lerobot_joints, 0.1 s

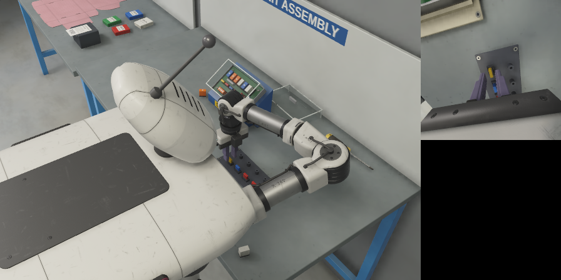R joints 19 105 -85 123 -75 86 15, 523 277 43, 0 0 -100, 100 -1 0, 21. Torso joints 554. Base. Camera -74 -536 1044, 39 62 -68, 84 -55 -1
{"j1.pos": 19.0, "j2.pos": 105.1, "j3.pos": -84.7, "j4.pos": 123.3, "j5.pos": -74.6, "j6.pos": 86.3, "j7.pos": 15.2, "grip.pos": 19, "t1.pos": 553.9, "forward.pos": 0.0, "left.pos": 0.0, "turn_left.pos": 0.0}

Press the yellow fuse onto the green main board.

{"j1.pos": 18.8, "j2.pos": 104.3, "j3.pos": -86.4, "j4.pos": 123.9, "j5.pos": -76.3, "j6.pos": 85.2, "j7.pos": 15.6, "grip.pos": 19, "t1.pos": 553.9, "forward.pos": -0.1, "left.pos": 0.0, "turn_left.pos": 0.0}
